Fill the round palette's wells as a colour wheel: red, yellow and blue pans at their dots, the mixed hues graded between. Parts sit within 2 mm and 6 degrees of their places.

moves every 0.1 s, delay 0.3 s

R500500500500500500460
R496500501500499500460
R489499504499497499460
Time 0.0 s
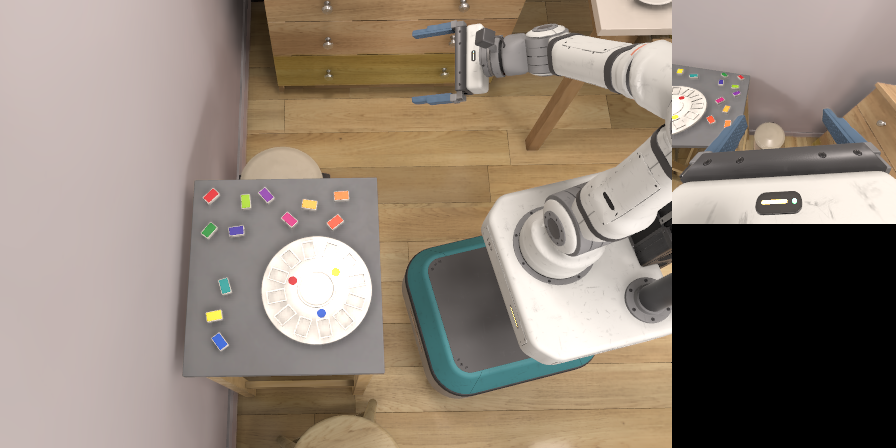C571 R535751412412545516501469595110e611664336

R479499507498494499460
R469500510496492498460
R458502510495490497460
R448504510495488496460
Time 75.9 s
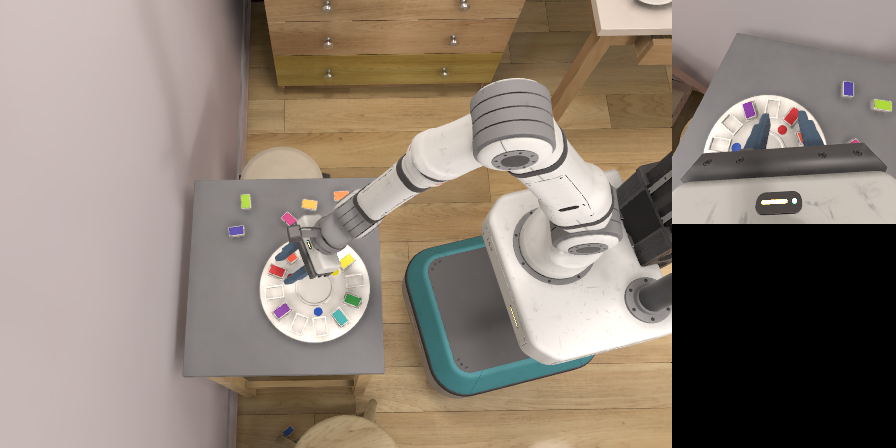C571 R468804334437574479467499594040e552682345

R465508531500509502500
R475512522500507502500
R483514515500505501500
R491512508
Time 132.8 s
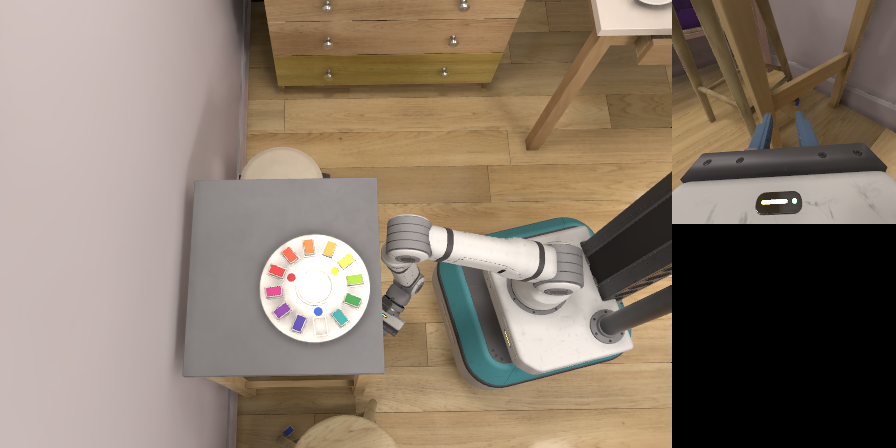C571 R514956313443535426421500561032e538845357

R494511502
R496507501500501500500
hold
hold
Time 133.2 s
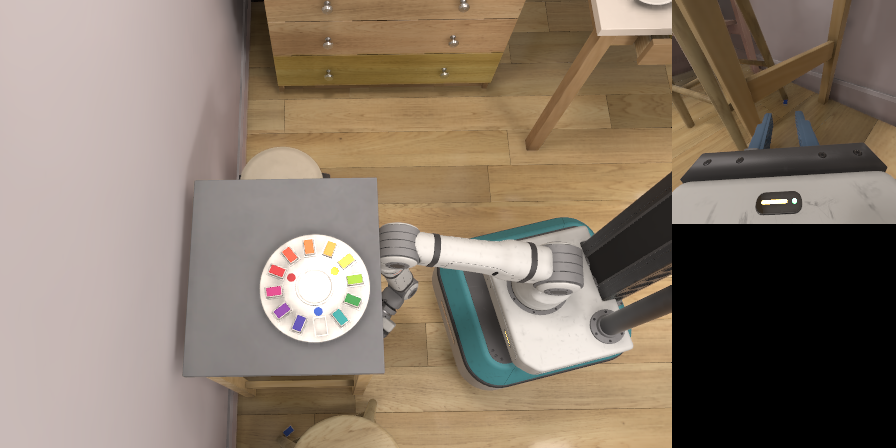C571 R509965315437531429425500566032e535855357

hold
R500506500500500500510
R501514499
R502525499501499500500
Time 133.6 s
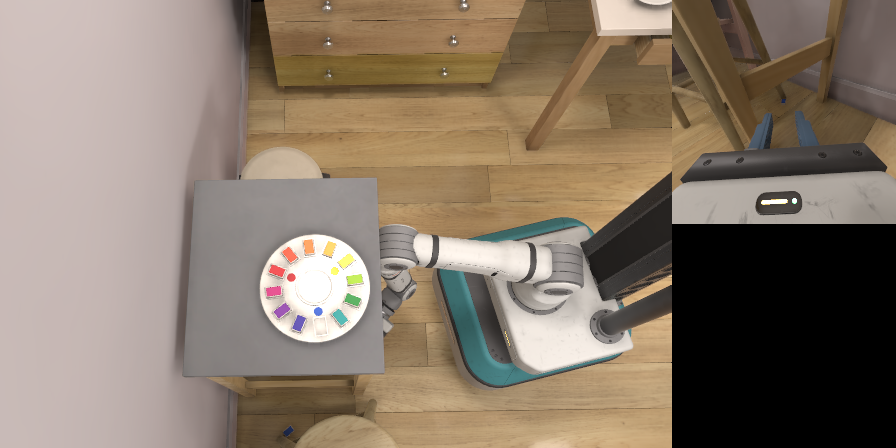C571 R508966315437531429426500567032e535856357

R502534498501499499500
R500544498501498499500
R499551497502498498500
R497554497502498498500
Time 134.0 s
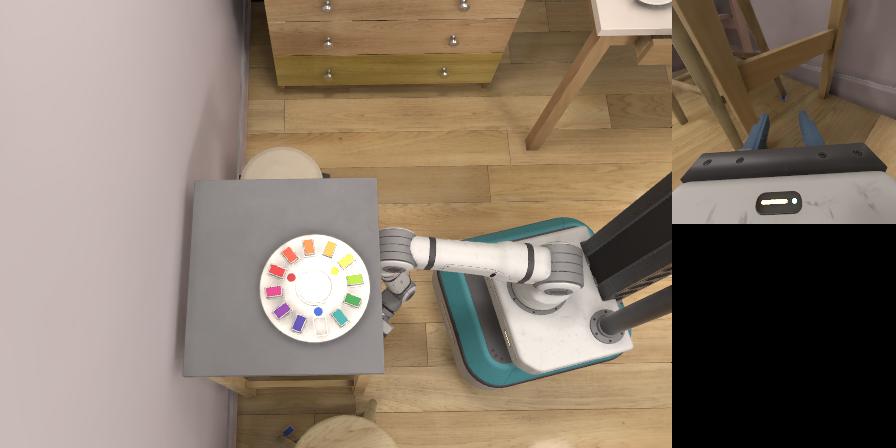C571 R509975315437532429425500566042e534864357

R495553495502498498500
R491547495502498499500
R489538495502498499500
R489528496
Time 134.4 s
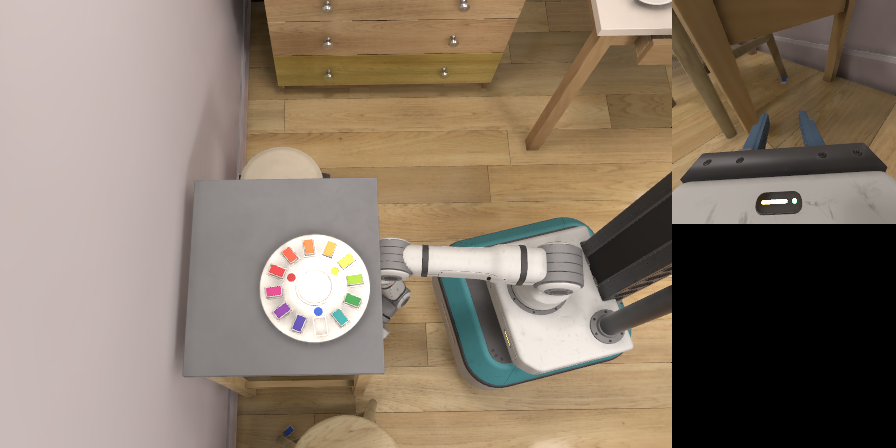C571 R507996313440535428423500564042e534883356

R491521497501499499500
R494513498
R497507499
R498502499
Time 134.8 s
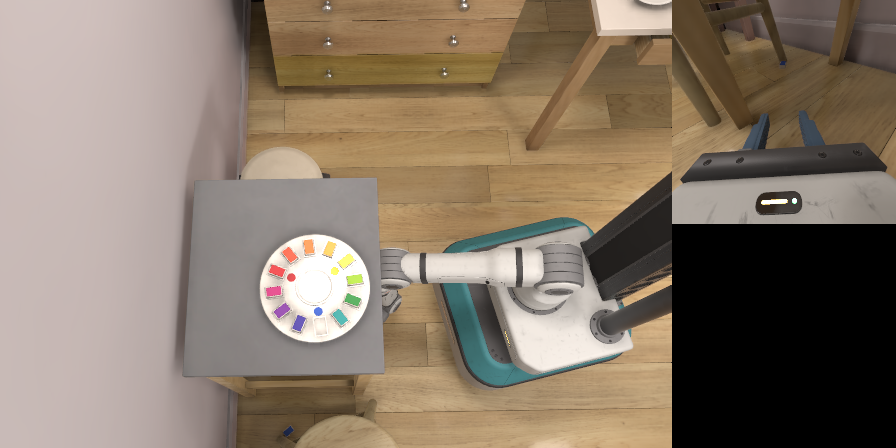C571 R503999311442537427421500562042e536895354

hold
hold
hold
B504500500
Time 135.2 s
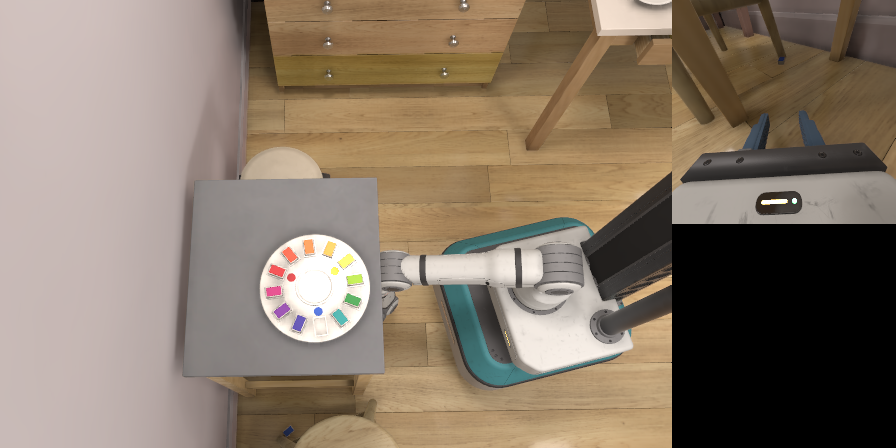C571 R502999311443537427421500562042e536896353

B513500500
B524500500
B528500500
B522500500
hold
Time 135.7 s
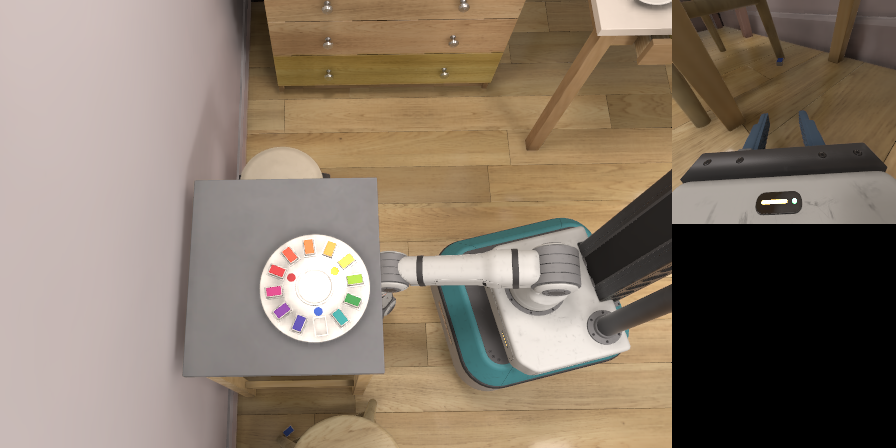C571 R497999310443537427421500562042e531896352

hold
hold
hold
R498500497
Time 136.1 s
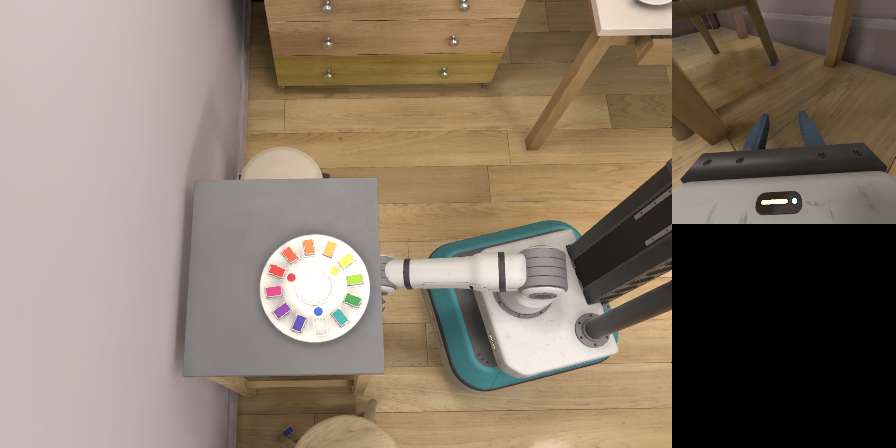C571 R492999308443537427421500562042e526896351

R495501492
R492503486500499500500
R489504482
R486504477500498500500
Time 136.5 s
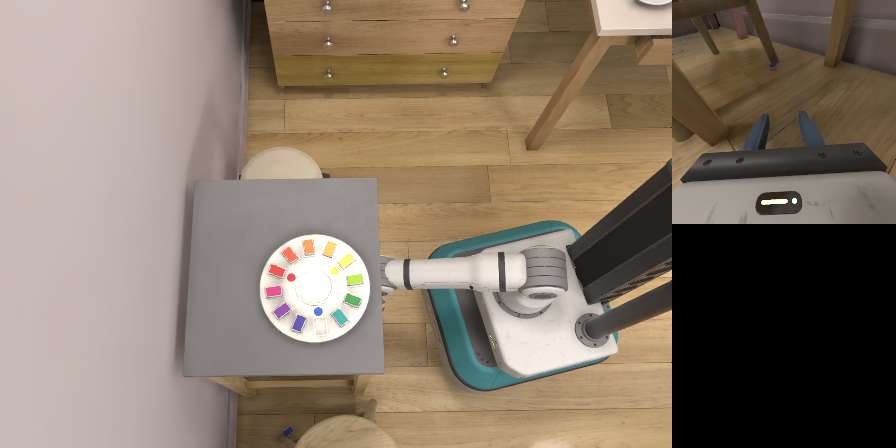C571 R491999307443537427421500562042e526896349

R483504473
R482504471501498500500
R482503471
R482502471500499500500
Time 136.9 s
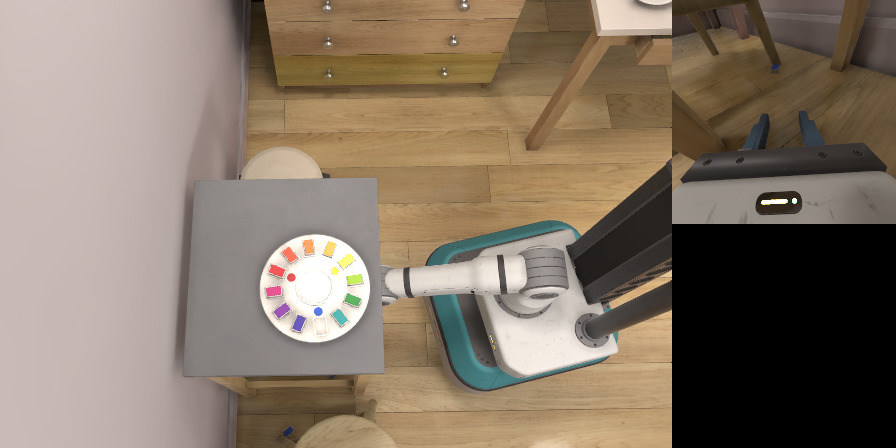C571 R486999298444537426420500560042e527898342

R482502471500499500500
R482501471500498500500
R481500471500498500500
R481501471500498499500
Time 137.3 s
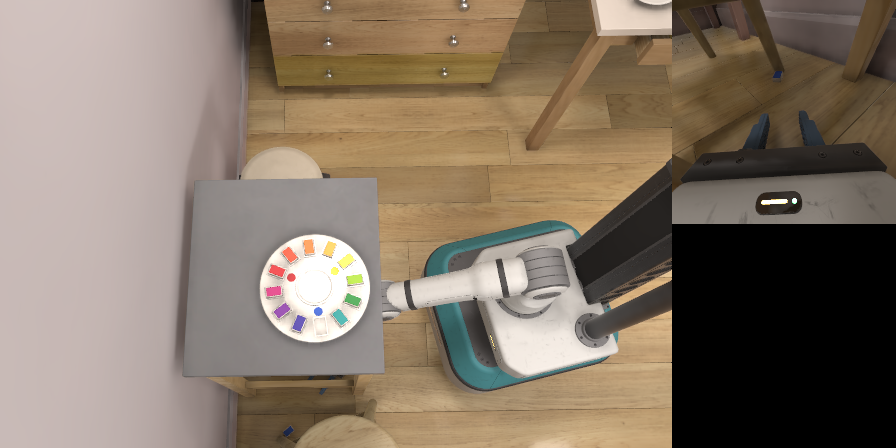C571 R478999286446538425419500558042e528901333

R482501471
R485500474501499500500
R487500478501499500500
R489500483
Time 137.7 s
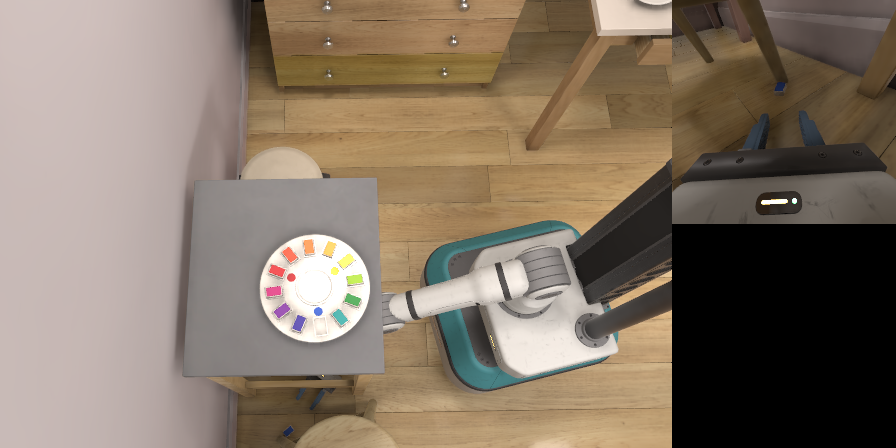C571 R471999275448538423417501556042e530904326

R492500487500499500500
R495500491
R496500494
hold
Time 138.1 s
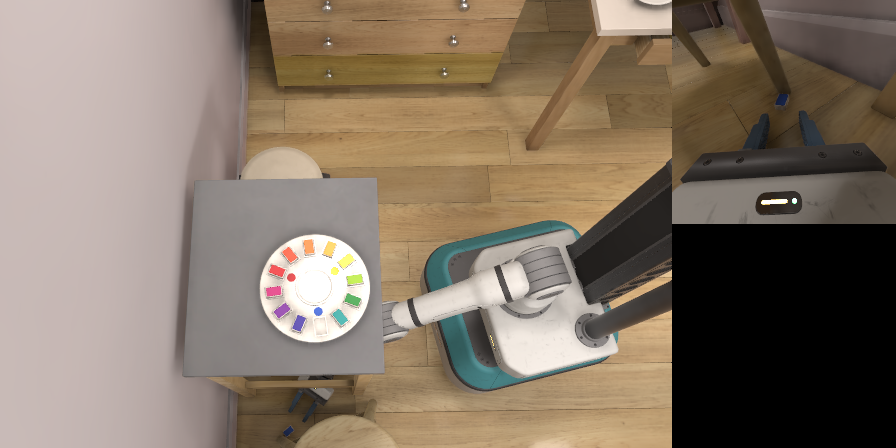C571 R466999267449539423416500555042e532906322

R499499498
hold
hold
hold
